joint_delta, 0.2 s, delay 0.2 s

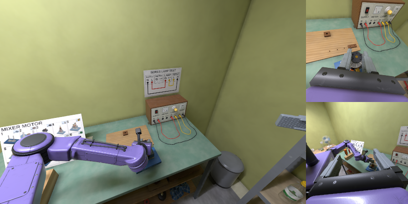R joints 141 102 82 128 146 69 -58, 319 -212 1365, 21 98 -7, 98 -20 1, 94. L joints 95 50 72 129 -2 95 70, 538 155 1004, 82 9 -56, 11 -99 0, 33. Torso joints 773. Base. Camera 136 19 1514, 85 19 -50, 22 -98 0

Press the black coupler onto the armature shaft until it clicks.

R499496499497501498500500 L501502500499507494500490 T499 B500500500
